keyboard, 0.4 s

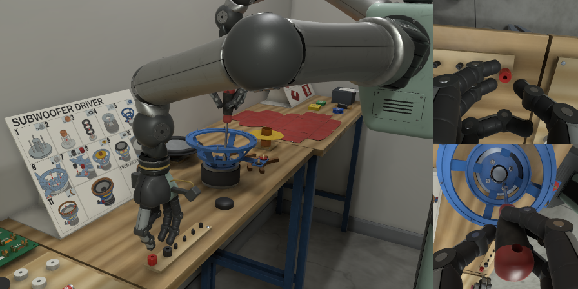R 37 275 1176, 1 99 -10, 100 -1 -1, 28, tips 0 -19 144, 23 4 143, 0 27 146, -23 3 143. L -108 458 749, 1 100 -1, -48 0 -88, 18, tips 0 18 145, 23 -15 147, 0 -17 146, -23 20 108. Base. Camera 1380, 1 32 95, 100 -3 0

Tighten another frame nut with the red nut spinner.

R> d2 w1 e48 x15 index 0 -7 -3 L> x1
